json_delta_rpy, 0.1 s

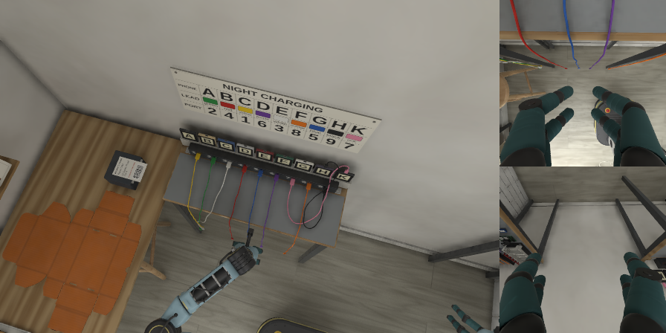R 390 -349 1056, 57 0 -82, 0 100 0, 112, tips 19 -66 131, 19 66 131, -19 66 131, -19 -66 131. L 415 352 866, 24 1 -97, 1 -100 0, 26, tips 18 21 131, 19 -21 131, -19 -21 131, -19 21 131. Base. Camera 267 294 2227, 32 10 -94, 28 -96 0

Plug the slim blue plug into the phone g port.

{"left": {"position": {"x": -1.0, "y": 2.9, "z": -22.6}, "rotation": {"roll": 0.0, "pitch": -0.8, "yaw": 0.1}}}
